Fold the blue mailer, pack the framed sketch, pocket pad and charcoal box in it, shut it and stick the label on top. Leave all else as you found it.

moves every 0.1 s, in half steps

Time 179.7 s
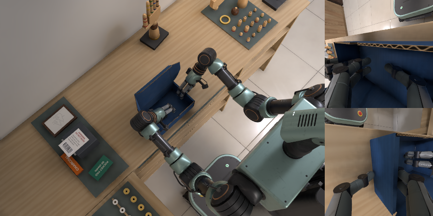C568 R522842403459583462440444443029t500479644i512525646m488525646e600813372 L503844378549576543440565453029t500521642i512475646m488475647e528814297

R497496501t500492502
Rt500497501i500501500m500501500
R498500503499500502500i500499500m500499500
R500486504496502511500t500500501i500499500m500499500
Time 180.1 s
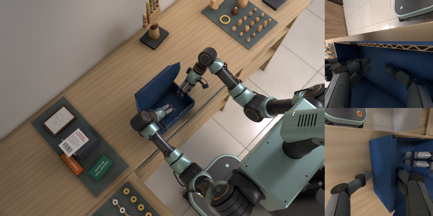C568 R522841403459583462440443443034t500474645i512525647m488525647e600813372 L503844378549576543440565453029t500521642i512475646m488475647e528814297

R504472505491506520500i500499500m500499500
R507464504488508523500m500501500
R507462504488508523500i500501500m500501500
R507452509493506517500
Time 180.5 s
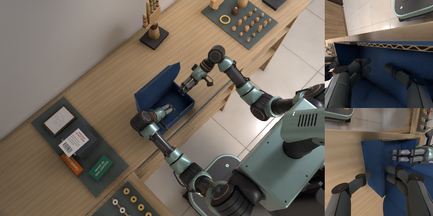C568 R524832403443571459448430451034t500474646i512525647m488525647e609816374 L503844378549576543440565453029t500521642i512475646m488475647e528814297

R506446510496502507500
R502462508
hold
hold
hold
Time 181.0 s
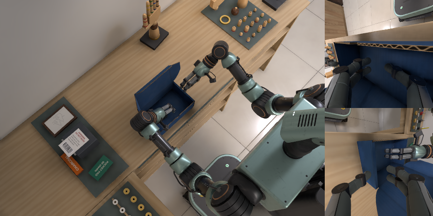C568 R525825404441569458450428452034t500474646i512525647m488525647e610815377 L503844378549576543440565453029t500521642i512475646m488475647e528814297

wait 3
R497504505
hold
hold
R496502502
R496502502497500501500
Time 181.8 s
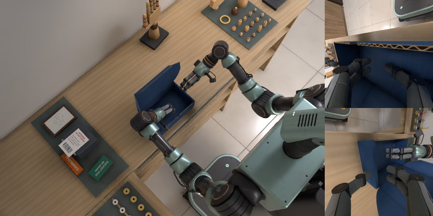C568 R525825405441569458450428452034t500474646i512525647m488525647e610815378 L503844378549576543440565453029t500521642i512475646m488475647e528814297

R497502505487494506500
R502502513475490511500
R511498525475492511500
R522492538482494508500
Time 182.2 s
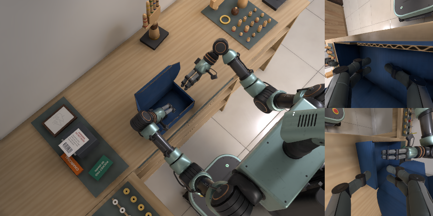C568 R526825407440559446457419460034t500474646i512525647m488525647e614813384 L503844378549576543440565453029t500521642i512475646m488475647e528814297

R532488552491496504500
R536486568
R521490578
R497496580499500497500 Lt500539504
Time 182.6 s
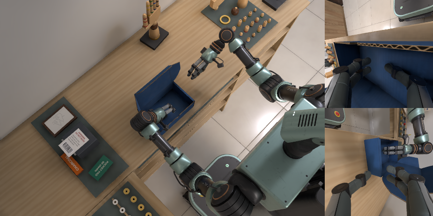C568 R533822420439556443459417462034t500474646i512525647m488525647e618808396 L503844378549576543440565453029t500521642i512475646m488475647e528814297

R470506575
R449514570
R438518561
R438516549
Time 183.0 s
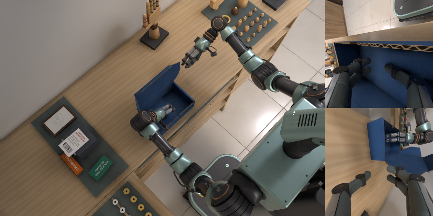C568 R525823435440556442459417463034t500474646i512525647m488525647e606796405 L503844378549576543440565453029t500521642i512475646m488475647e528814297

R443512506502500497500
R451506464
R483500446
R523494446
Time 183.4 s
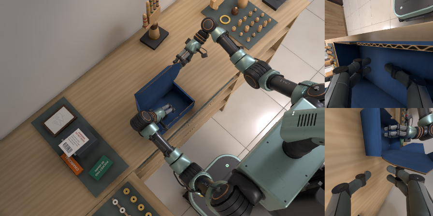C568 R516824430441557443458418462034t500474646i512525647m488525647e600795402 L502844378549576543440565453028t500520642i512475646m488475647e528814297

R540496445501500498500 Lt500540504
R536498440
R510498436
R483496434
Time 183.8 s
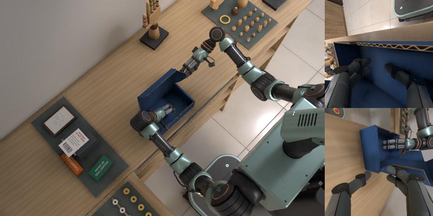C568 R523823417441558444457419461033t500474646i512524646m488525647e609807393 L503844378549576543440565453029t500521642i512475646m488475647e528814297

R457494447
R445492463 Lt500540504
R464494495499500497500
R493500524
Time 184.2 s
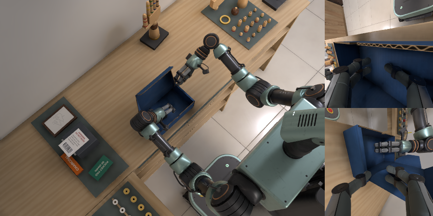C568 R516821409441558443457419461032t500474646i512525646m488522646e603807388 L502844378549576543440565453029t500520642i512475646m488475647e528814297

R525504548m500504501 Lt500541504
R547508554m500504501
R546504516497500501500m500502501
R534502467m500500501
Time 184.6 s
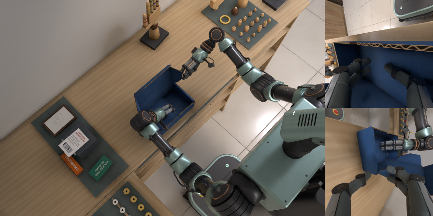C568 R524821417441558443457418462034t500474646i512525646m488526647e609807393 L503844378549576543440565453029t500521642i512475646m488475647e528814297

R517498431m500499500
R506496422
R499500446 Lt500541503
R496502484
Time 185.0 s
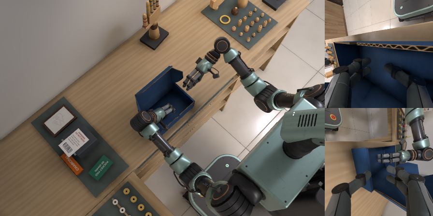C568 R527820402441558443457418462034t500474646i512525646m488525647e613814383 L503844378549576543440565453029t500521642i512475646m488475647e528814297

hold
hold
R496502502500502500500 L498526503493490491500
L496516507489482487500
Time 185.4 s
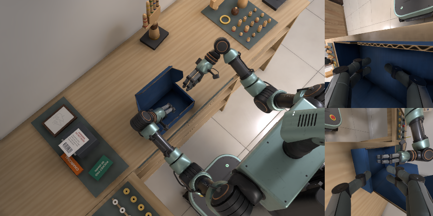C568 R527820402441557443457418462034t500474646i512525646m488525647e613814383 L503844378549576543442565451030t500522643i512475646m488475647e528814297

L495500504499482490500
L496486495509486496500
L495476488514490499500t500532502
L494466483515492502500t500524501
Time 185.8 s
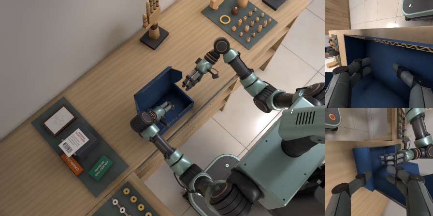C568 R526821403441557443456418463034t500474646i512525646m488525647e614814383 L502839379546573551450569448050t500542647i512475646m488475647e529816294

L490450478515492502500t500514500
L486434476515492502500t500501500
L478430471512494503500t500478500
L472440465511496502500t500473499
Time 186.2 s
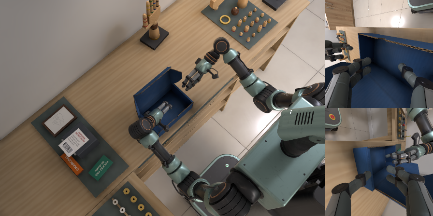C568 R526821403441557443456418463034t500474646i512525646m488525647e614814383 L498826374542568560451572452058t500550648i512475646m488475647e526817287

L469456458t500477498
L467466453
R501500498 L467470450
L469472454
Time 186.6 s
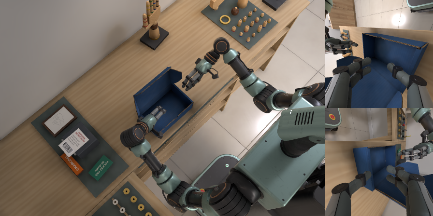C568 R526821403441557443456418463034t500474646i512525646m488525647e614814383 L491818365541567562451574453035t500527646i512475646m488475647e515815277

L482482471t500499500
L496492491
hold
hold
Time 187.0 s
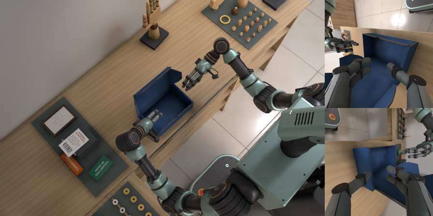C568 R526821403441557443456418463034t500474646i512525646m488525647e614814383 L488816361541567562451574453035t500527646i512475646m488475647e511814272

hold
L501500498
L502500497
L503498495
hold
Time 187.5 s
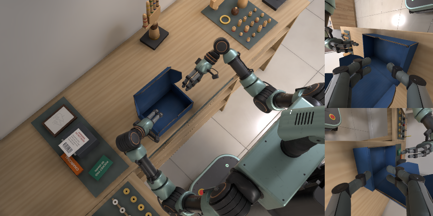C568 R526821403441557443456418463034t500474646i512525646m488525647e614814383 L488816361541567562451574453035t500527646i512475646m488475647e511814272

L503498499
hold
hold
R510502503506504501500 L495500497499500502500t500508500i500492500m500491500
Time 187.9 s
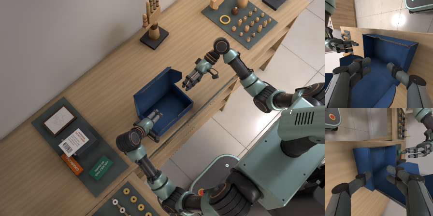C568 R526821403441557443456418463034t500474646i512525646m488525647e614814383 L489816361541567562451574453035t500527646i512475646m488475647e511814272

R519504507514512504500 L486500492496500502500t500517500i500483500m500483500
R529506510520518505500 L480502491494500503500t500524500i500476500m500476500
R533508510525522505500 L477502488494500503500t500525500i500473500m500473500
R534508513526524506500 L475504487492500505500t500527500i500474500m500476500
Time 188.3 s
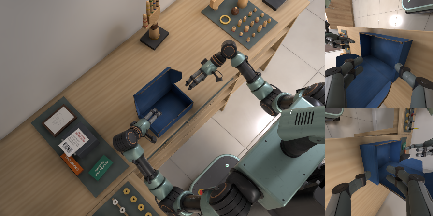C568 R531823405433562459454422457034t500474646i512525646m488525647e624817379 L484817360540570559450571450080t500549646i512452647m488452647e508812272

R535508511526522506500 L474502485492498505500t500524500i500477500m500474499
R535508511526522506500 L474500485492498505500
R534510513526524506500 L474500485492500505500t500507500i500490499
R534508513526524506500 L477502484492500505500t500505499
